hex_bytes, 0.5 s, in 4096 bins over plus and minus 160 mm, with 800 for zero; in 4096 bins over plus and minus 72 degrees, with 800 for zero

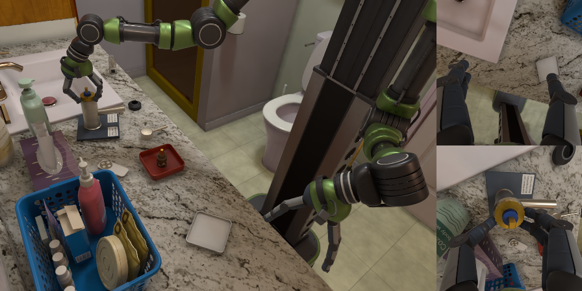R -363 634 877, 11 99 4, 92 -11 37, 40, tips 0 -30 146, 12 31 147, -12 24 147. L 242 562 351, -27 94 -21, -78 -9 62, 126, tips 0 75 145, 12 -74 147, -12 -74 147. Base. Camera 776, 9 67 74, 99 -13 0

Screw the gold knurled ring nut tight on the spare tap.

7A580A7E37FE7FD80083B8007D67FB8008268008008257F97F780F7F68047FF8010008008008008008008008008008007FF7FB7FF
